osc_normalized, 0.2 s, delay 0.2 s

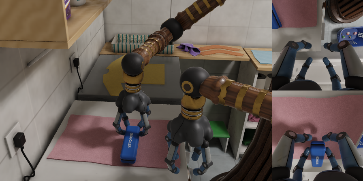R 675 -113 63, 0 0 -100, -34 94 -1, 62, tips 0 -39 176, 34 0 174, 7 42 176, -43 -7 176. L 597 177 117, 0 0 -100, -94 -34 0, 65, tips 0 42 179, 42 0 179, 0 -42 179, -42 0 179. Camera 949 732 723, -28 -83 -48, -95 32 0

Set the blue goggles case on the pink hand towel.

[-0.015, -0.034, -0.001, 0.000, 0.000, 0.000, 0.52, 0.000, 0.000, 0.000, 0.000, 0.000, 0.000, 0.000, 0.000, 0.000, 0.000, 0.000, 0.000, 0.000, 0.000, 0.000, 0.000, 0.000, 0.000, 0.34, 0.000, 0.000, 0.000, 0.000, 0.000, 0.000, 0.000, 0.000, 0.000, 0.000, 0.000, 0.000]
